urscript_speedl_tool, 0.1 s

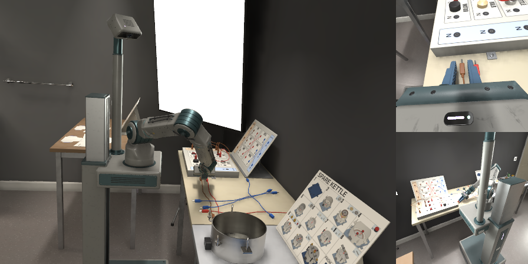R 67 648 1720, -9 57 82, 99 0 11, 23. Base. Camera 683, 2 23 97, 100 -7 0

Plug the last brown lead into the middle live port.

speedl(in_tool([-0.029, 0.000, 0.017, 0.00, 0.00, 0.00]), a=5)
rq_move(202)
set_base([0.000, 0.000, 0.00])
